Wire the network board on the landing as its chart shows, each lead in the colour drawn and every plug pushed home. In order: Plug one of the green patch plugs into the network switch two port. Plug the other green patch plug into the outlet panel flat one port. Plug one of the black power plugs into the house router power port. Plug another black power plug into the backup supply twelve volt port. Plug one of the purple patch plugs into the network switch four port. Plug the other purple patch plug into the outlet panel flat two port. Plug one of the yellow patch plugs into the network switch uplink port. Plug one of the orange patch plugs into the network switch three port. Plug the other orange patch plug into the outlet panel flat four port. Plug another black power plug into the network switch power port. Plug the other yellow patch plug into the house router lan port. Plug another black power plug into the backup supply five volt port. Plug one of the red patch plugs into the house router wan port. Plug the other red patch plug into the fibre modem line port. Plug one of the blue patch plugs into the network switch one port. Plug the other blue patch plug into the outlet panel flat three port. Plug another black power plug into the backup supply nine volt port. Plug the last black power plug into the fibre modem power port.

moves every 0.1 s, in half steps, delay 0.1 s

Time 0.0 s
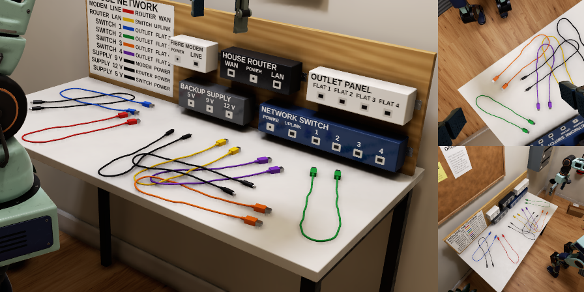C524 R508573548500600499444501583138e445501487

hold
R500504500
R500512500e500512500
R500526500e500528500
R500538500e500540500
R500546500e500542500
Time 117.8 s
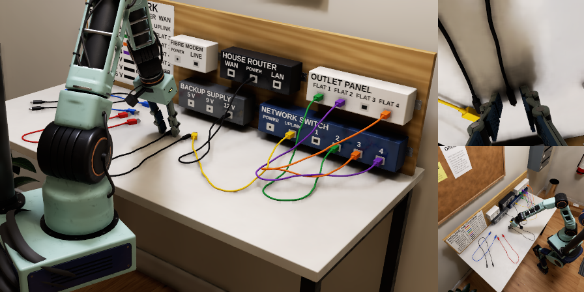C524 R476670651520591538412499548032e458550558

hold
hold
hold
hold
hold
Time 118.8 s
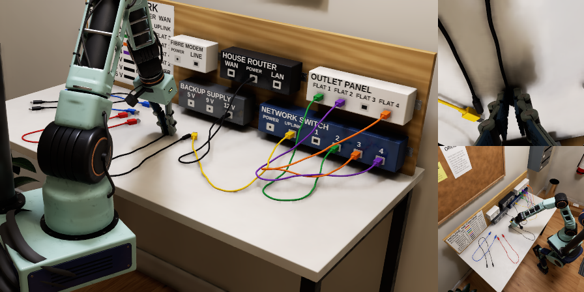C524 R476668652520590538412499548011e458549555

R516424480500502500500
R529422462500504500500
R543428449500504500500
R553438435500504500500
R557450431500506500500
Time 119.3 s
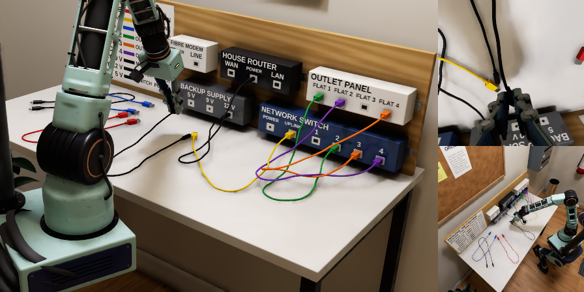C524 R484648642521590538414499551011e457540538

R561462425
R565470421498504500500
R567482419498506500500
R567492421500506500500
R567510423500506500500
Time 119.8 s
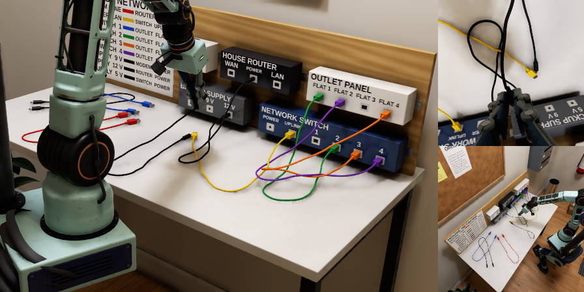C524 R501640621523590537416499555011e452536522

R567528429
R573544457500504500500
R576552491500506500500
R574554529
R567548559500502498500
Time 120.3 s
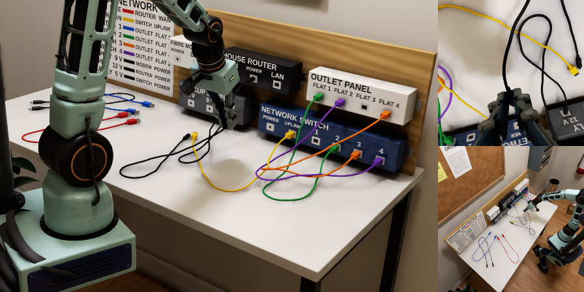C524 R520650610523590536419498558011e462539527

R561540577
R555534581
R551528575
R545522567
R535514553
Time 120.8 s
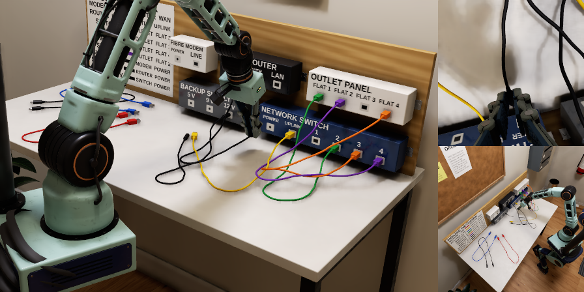C524 R536660629524590535419498558011e478549545

R523508536
R512502520
hold
hold
hold
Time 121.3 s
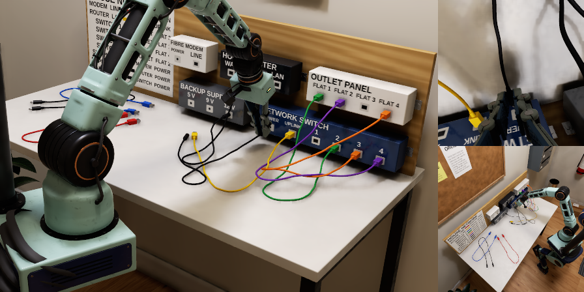C524 R540662636525590536419499559011e481552548

R502496508
R502492514498500500500
hold
R500500504
R502500500
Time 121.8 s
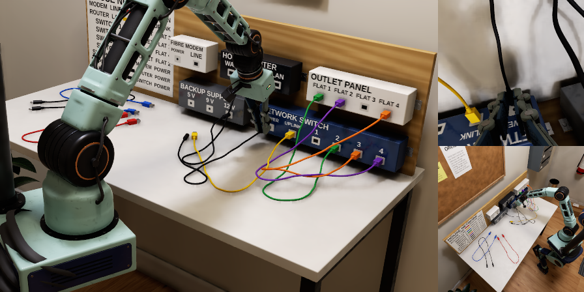C524 R541661638525590535419499559011e481553549

hold
hold
hold
R502502502
R504502504
R506502506
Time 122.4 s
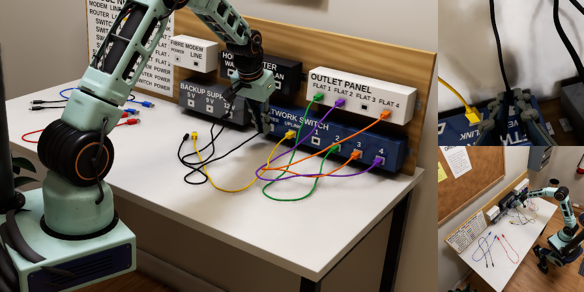C524 R541661638525590535419499559011e481553550

R506500508
R506500508
R506498508
R506498508
R508500508
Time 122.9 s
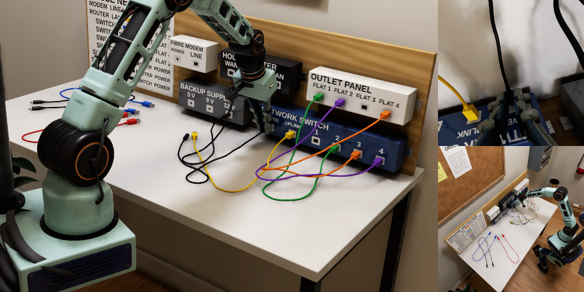C524 R542661640524590535419499558011e482555551

R506500508
hold
hold
R508500510502500498500
R510500512
R512500516
